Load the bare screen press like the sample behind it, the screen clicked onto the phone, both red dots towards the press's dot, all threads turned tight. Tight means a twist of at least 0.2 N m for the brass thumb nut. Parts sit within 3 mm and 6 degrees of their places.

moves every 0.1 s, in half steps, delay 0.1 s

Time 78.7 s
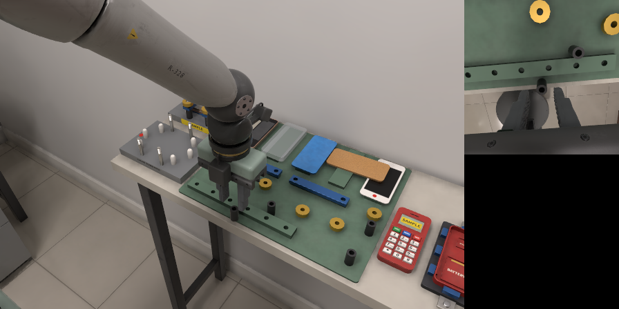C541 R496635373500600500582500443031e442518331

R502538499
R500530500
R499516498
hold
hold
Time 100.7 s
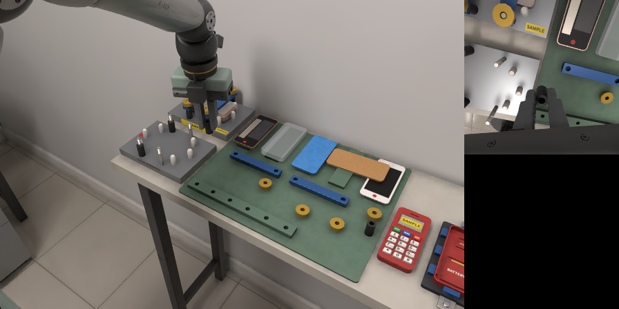C541 R482624420504600499597496475014e441524348

R446504562
R464510540
R482514520
hold
hold
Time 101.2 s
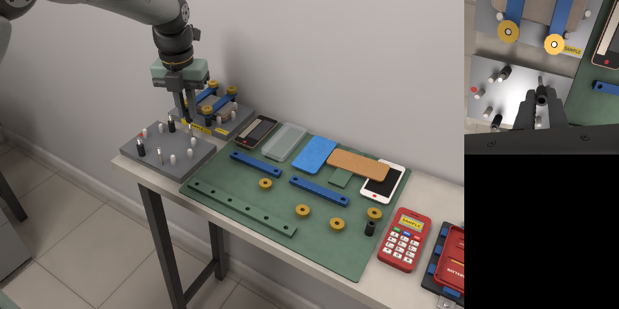C541 R471627431505600499597495475014e437527357

R500500500
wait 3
R500508500
R500516500
R498520501
R498518501
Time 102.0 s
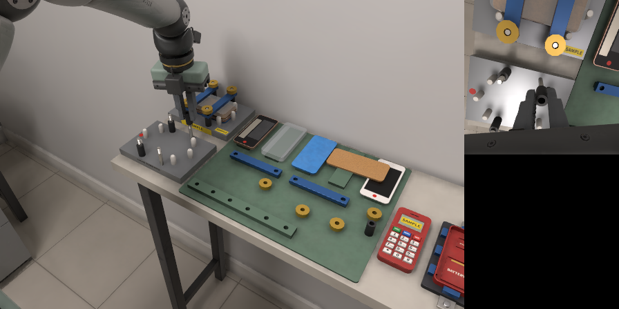C541 R471628431505600499597495475014e438528358

R498518501
R498518501
hold
R498504501500500500500
hold
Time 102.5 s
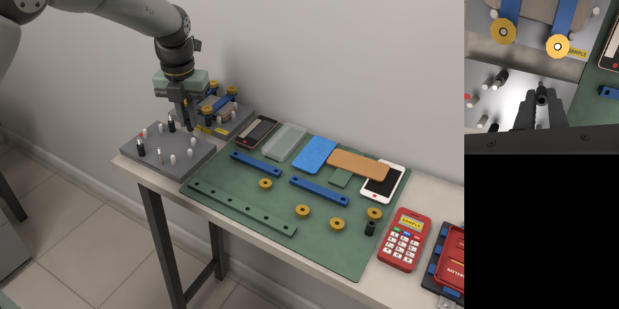C541 R471633431505600499597495474014e438529359

hold
hold
R498510501501500504500
R500522500503500508500
R500530500503500508500
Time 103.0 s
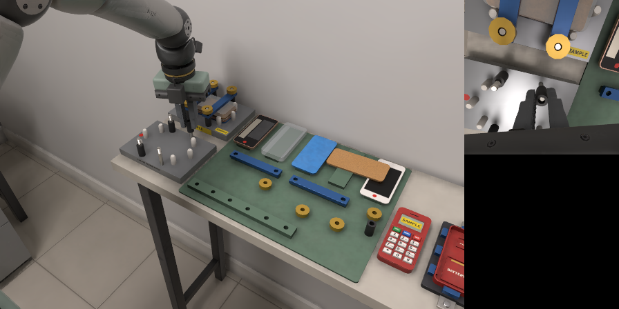C541 R471634431503600499597496474014e439530360

R500528500502500506500
R500522500
R500512500
R500504500
hold
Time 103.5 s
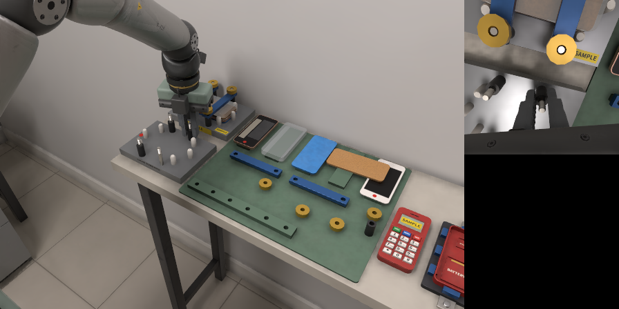C541 R471640431500600500597500474014e442533360

hold
hold
hold
R500502500500500500510
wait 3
R500490500
R500472500
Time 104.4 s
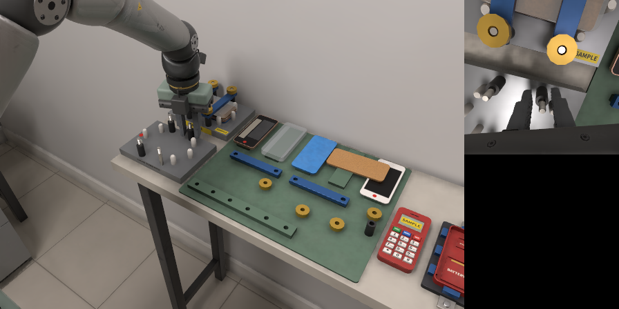C541 R471640431500600500597500474024e442533360

R502450499
R503432498
R518440485500502500500
R548468461500506500500
R574492443500508500500e526498464
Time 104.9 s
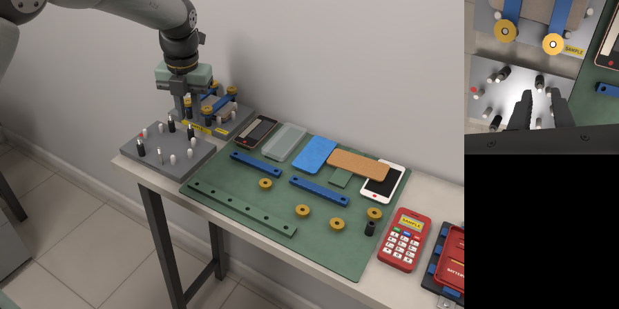C541 R473627430500600500597500474024e440528356

R583502434500510500500e533502464
R586506432500510500508
R586506432500510500500
R585508430500510500500
R585508430500510500500
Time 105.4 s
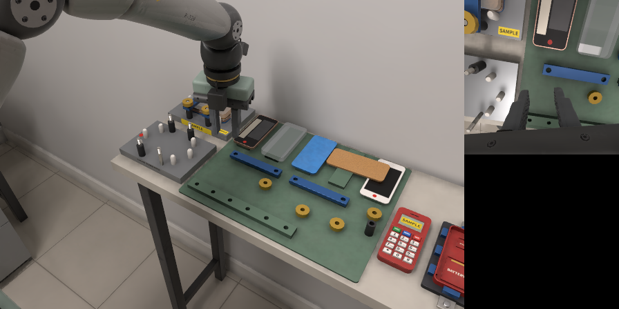C541 R495627412500600500594500465032e447528347

R586508432500510500500
R586510432499510498500
R586510432499510498500
R586510432500510500500
R585510430500510500500
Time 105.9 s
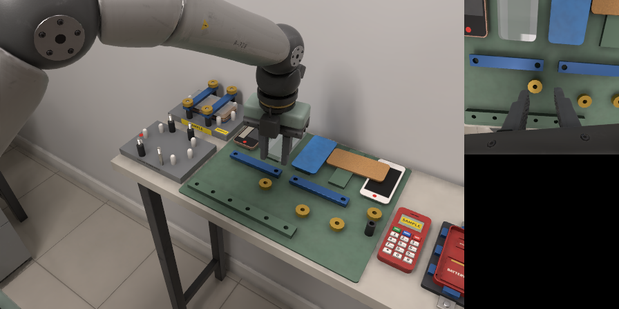C541 R519629393500600500590500456032e457533339

R585512430500510500500
R585512433500510500500
R586512432500510500500e545548473
R583512434499510498500e545552473
R578514437499510498500e541554481
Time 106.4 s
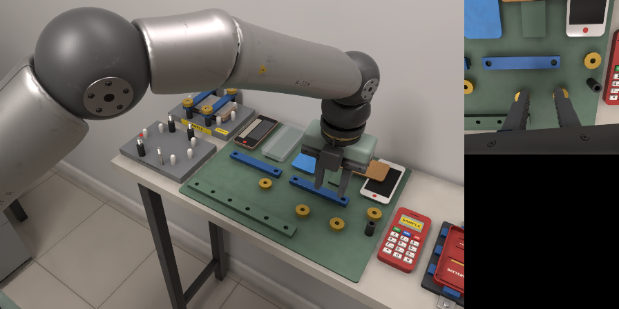C541 R543632374499600500585501448032e469543333

R563514451500508500500
R540512467
R522508482
hold
hold
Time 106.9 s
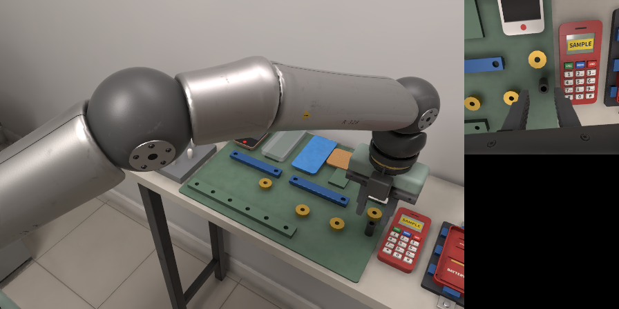C541 R557635363499600500582501443032e476555329

hold
hold
hold
R500518500
R500536500
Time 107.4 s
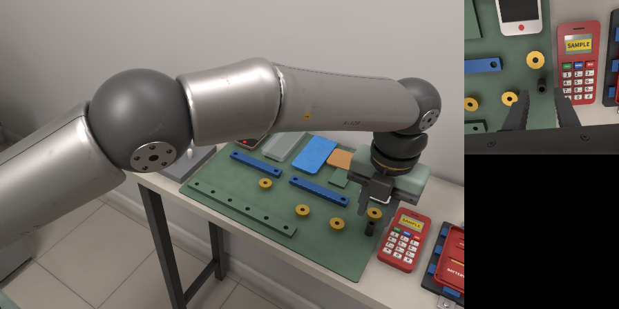C541 R558636363500600500582500443032e476555329

R500538500500502500500
R500528500
R500516500
hold
hold
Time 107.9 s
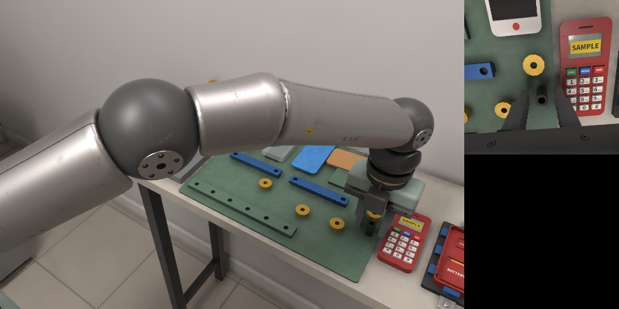C541 R558643363500600500582500443032e478558329

R500500500500500500477
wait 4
R500500500500500500494
hold
hold
R500484500
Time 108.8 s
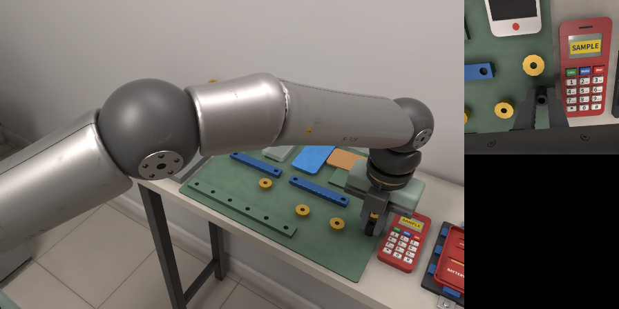C541 R558643363500600500582500443014e478558329

R495466503
R470452514500502500500
R441448527499506498500
R422456538499508498500
R411468543500508500500
